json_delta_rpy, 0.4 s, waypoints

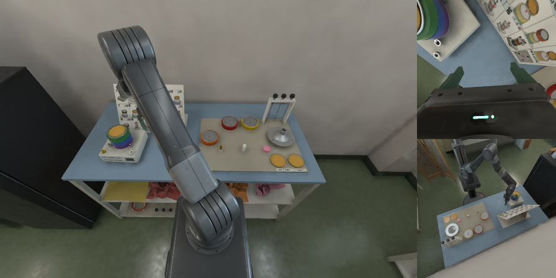R 571 314 938, 0 1 -100, 82 -58 -1, 110. Base. Head 1 49. Camera -90 3 1571, 65 1 -76, 2 -100 0

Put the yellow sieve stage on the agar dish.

{"arm": {"position": {"x": 37.4, "y": -140.1, "z": -22.0}, "rotation": {"roll": -0.4, "pitch": -0.3, "yaw": 0.5}}, "head": {"pan": -0.1, "tilt": 0.0}}
